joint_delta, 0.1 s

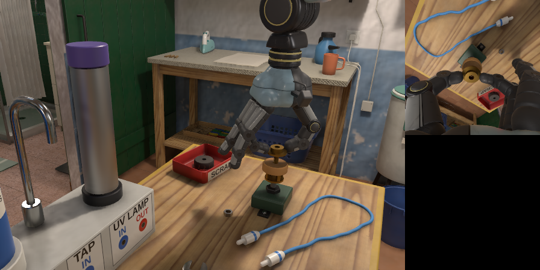R joints 27 37 36 106 -29 47 -52, 702 2 126, -1 0 -100, 25 97 0, 33, tips 0 -31 158, 30 94 176, 0 25 161, -30 103 174. Torso joints 534. Camera 165 416 429, 84 -39 -38, -41 -91 2

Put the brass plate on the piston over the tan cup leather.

R499502498502498496502485t500505498i500500500m500491496r500505497
